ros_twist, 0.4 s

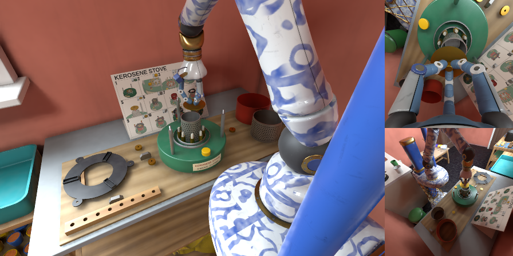R 473 40 1022, -1 -1 -100, 100 5 -1, 10, tips 0 -12 146, 11 7 146, -12 8 146. Base. Camera -107 336 1366, 73 -36 -58, -46 -89 -3

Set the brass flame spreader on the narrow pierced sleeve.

twist: {linear: {x: 0.009, y: 0.017, z: -0.062}, angular: {x: 0.00, y: 0.00, z: 0.06}}
gripper: {position: 0.000}
thumb: {thumb_x: 0.000, thumb_y: 0.000, thumb_z: 0.000}
index: {index_x: 0.000, index_y: 0.000, index_z: 0.000}
middle: {middle_x: 0.000, middle_y: 0.000, middle_z: 0.000}
cmd_vel: {linear: {x: 0.000, y: 0.000}, angular: {z: 0.000}}
